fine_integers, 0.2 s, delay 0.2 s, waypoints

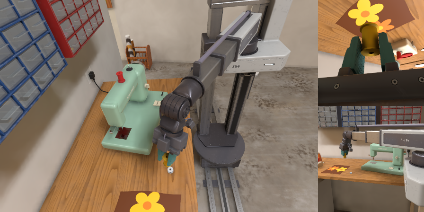R 659 -378 189, 31 -19 -93, 52 86 0, 25. Camera 968 -332 707, -73 -11 -68, -6 99 -10
65876,-37807,18902,7464,26761,-1376,2550

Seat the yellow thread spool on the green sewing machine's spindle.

65872,-37803,23706,7354,26915,-1319,1
